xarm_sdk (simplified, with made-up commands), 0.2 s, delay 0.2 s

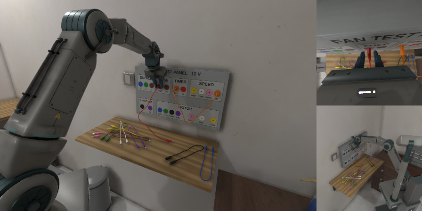R 591 439 309, 40 31 -86, 62 -79 0, 26. Base. Camera 212 -313 487, 42 84 -34, 90 -44 2
arm.set_servo_cartesian([591.2, 438.6, 309.3, -179.9, -30.4, 38.0])
arm.set_gripper_position(201)
base.move(0.0, 0.0, 0.0)

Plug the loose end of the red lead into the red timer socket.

arm.set_servo_cartesian([530.7, 390.7, 325.4, -179.9, -30.4, 38.0])
